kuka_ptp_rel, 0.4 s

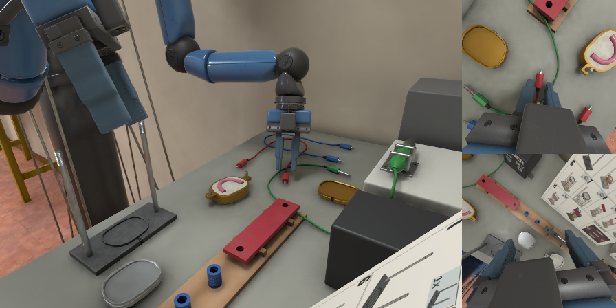R joints 4 1 137 5 -112 -49, 457 -226 259, 42 5 -91, 68 -68 27, 94. L joints 3 -1 95 21 -86 -69, 463 155 34, 15 -35 -93, -92 -40 0, 23. Torso joints 802. Base. Camera 737 -407 354, -55 72 -42, 80 59 -4

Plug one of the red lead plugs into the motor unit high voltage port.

R: PTP_REL {A1 0.00, A2 -0.04, A3 0.08, A4 0.00, A5 -0.02, A6 0.00}
L: PTP_REL {A1 -0.89, A2 0.37, A3 -2.98, A4 -0.03, A5 2.77, A6 -0.11}
L: GRIP(23.0)
